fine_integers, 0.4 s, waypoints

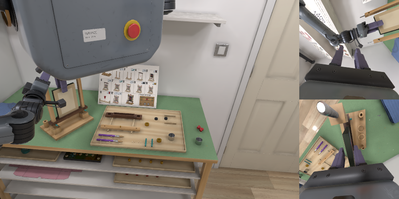R 513 -18 1066, 1 0 -100, 97 25 1, 30. L 322 84 1229, 87 -48 10, 32 40 -86, 36. Base. Camera -492 219 1593, 65 -55 -52, -62 -78 5
51264,-1819,106586,19239,24759,37,3033,32234,8445,122929,-4284,15449,-12342,3638,0,0,0

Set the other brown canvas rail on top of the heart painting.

49626,-2196,111087,19238,24759,37,3033,32232,8444,122929,-4283,15449,-12342,3638,10,-27,-4
